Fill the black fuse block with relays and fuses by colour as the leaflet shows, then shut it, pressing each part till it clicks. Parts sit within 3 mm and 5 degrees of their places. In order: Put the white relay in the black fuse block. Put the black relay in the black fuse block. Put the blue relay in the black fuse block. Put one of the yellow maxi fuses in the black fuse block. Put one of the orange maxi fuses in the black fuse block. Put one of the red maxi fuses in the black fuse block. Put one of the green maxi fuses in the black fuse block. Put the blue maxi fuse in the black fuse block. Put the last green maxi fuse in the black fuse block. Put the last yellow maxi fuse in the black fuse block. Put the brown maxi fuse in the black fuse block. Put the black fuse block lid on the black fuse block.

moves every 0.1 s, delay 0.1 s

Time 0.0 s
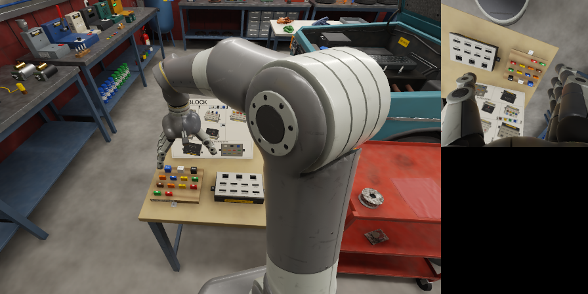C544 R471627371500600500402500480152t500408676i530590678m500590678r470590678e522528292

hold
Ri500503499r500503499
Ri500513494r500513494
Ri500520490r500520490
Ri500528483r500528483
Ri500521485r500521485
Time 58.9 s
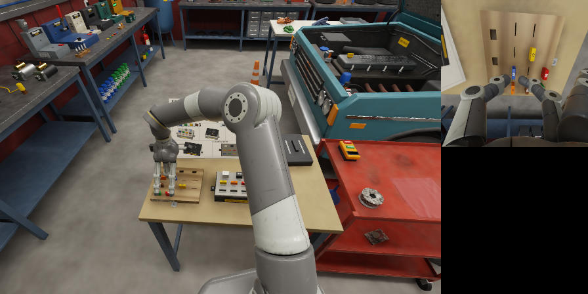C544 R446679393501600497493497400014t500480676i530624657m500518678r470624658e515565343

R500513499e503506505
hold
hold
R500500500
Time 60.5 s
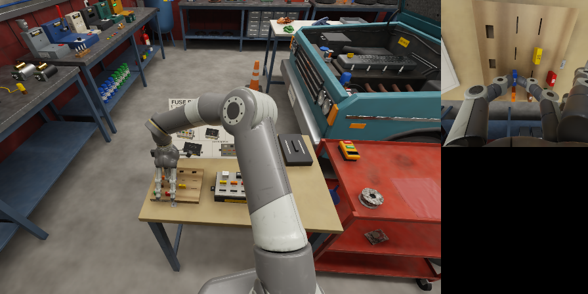C544 R446683393500600498493498400002t500487675i530616664m500512677r470615665e516565343

R510468497i500492505r500492505
R522470493i500492505
R536480488i500492505
R546491484499500500500i500492505r500495503
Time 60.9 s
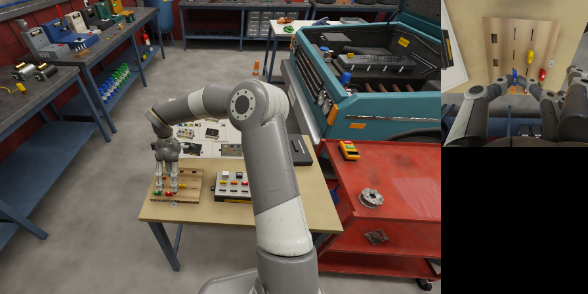C544 R451672391500600498493498400002t500487675i530607670m500512677r470606671e521558339

R550497483498500500500i500493504r500494503
R550500483i500496502r500494503
R549500483498500500500
R549500483i500499500r500496502
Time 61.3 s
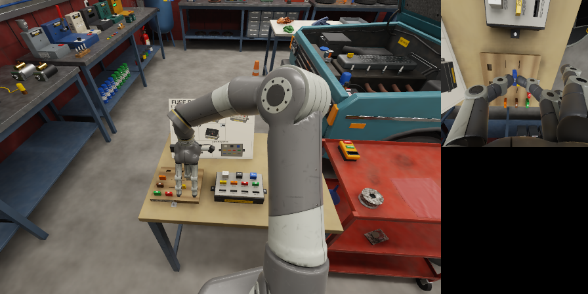C544 R472670384500600497493497400002t500487675i530599675m500512677r470600674e534548329

R549500484
R545500485498500500500i500498501r500496501
R538501487i500497501
R527505491
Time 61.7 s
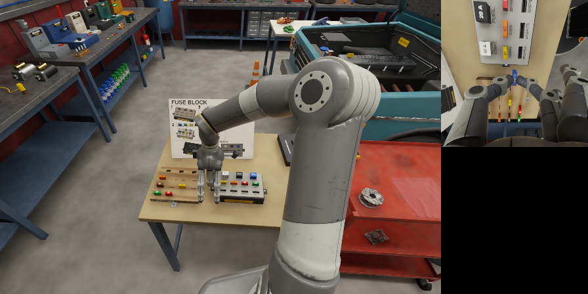C544 R493670377499600496493496400002t500487675i530598675m500512677r470596676e544541319

R518509494499500499500
R510509497
hold
hold
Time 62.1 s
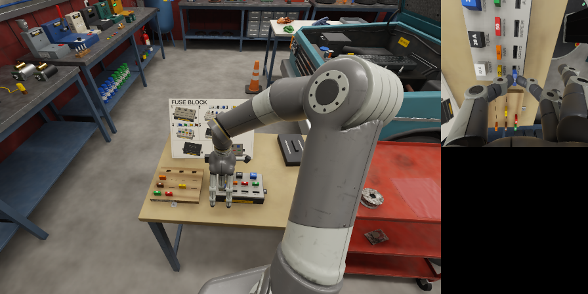C544 R502673374499600495493495400002t500487675i530595676m500512677r470595676e548540317

R500499500
hold
R500501500
R500503500499500500500
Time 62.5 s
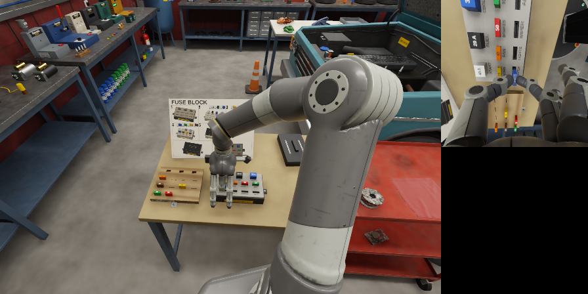C544 R502673374500600495493495400002t500487675i530595676m500512677r470595676e548540317

R500505500498500500500
R501506500
R501507500
R500507499
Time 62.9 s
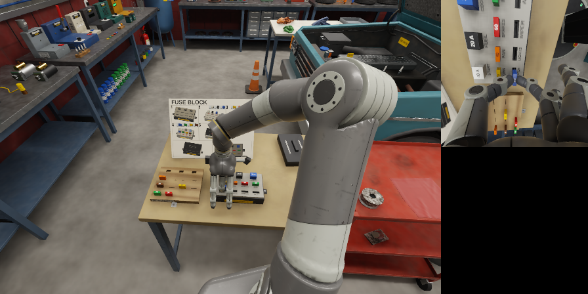C544 R502675374500600493493493400002t500487675i530595676m500512677r470595676e548542319

R500508500
R500508500
R500510500
R500513500
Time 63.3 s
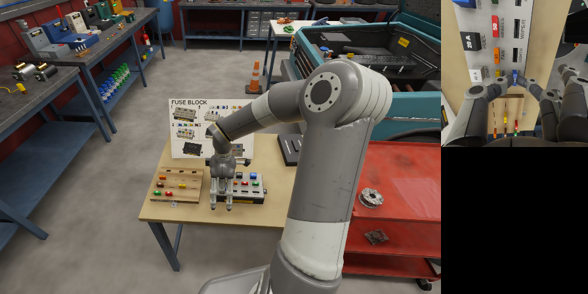C544 R502678374500600493493493400002t500487675i530595676m500512677r470595676e548543321

R500513500
hold
R500506499
R500502499
R500500499
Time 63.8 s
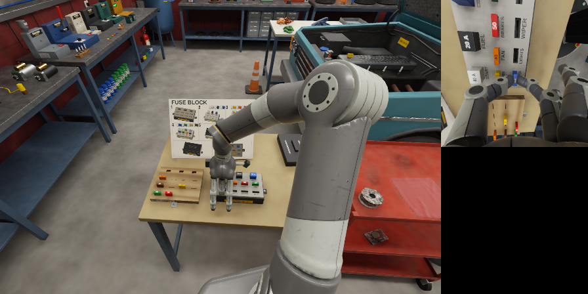C544 R502679374500600493493493400002t500488674i530595676m500513677r470595676e548544322

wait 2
Rt500515493m500476488
Rt500505498m500491497
Rt500499500m500501500
Rt500498500m500502500
R500501500t500497500m500503500
hold
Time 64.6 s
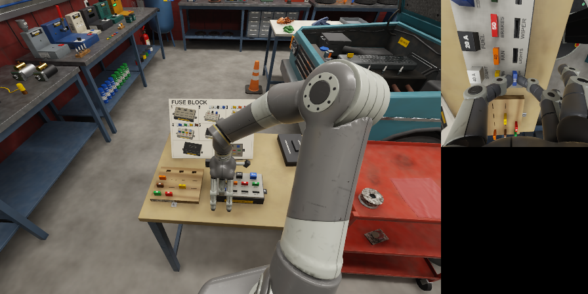C544 R502679374500600493493493400006t500485675i530595676m500515678r470595676e548543322

Ri500502499r500502499
Rt500498500
R500498500
R500490500t500497501
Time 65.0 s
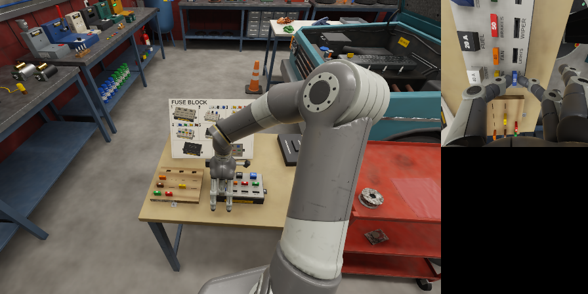C544 R502679374500600493493493400009t500484674i530596675m500516678r470596675e548543322

R498481500
R489480500i500511494r500511495
R477485500501500500500i500517490m500501500r500519490
R464493500t500498501i500516490r500517490
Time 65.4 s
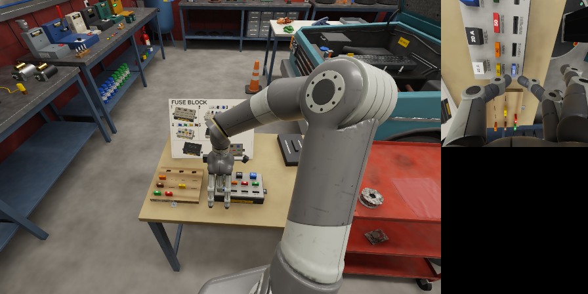C544 R499672374500600494493494400011t500482675i530602673m500516678r470603672e547541318

R454498499i500514490r500515489
R449500499501500500500i500511492r500511491
R449501499
R449501498501500500500i500505496r500505496
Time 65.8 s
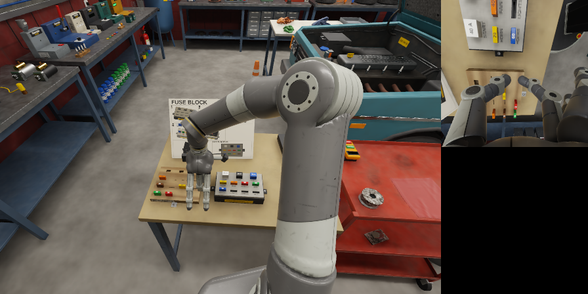C544 R476671373500600495493495400014t500480676i530620660m500517678r470622659e536544324

R450501499502500500500i500504497
R450501499
R450500499
R450501499501500501500
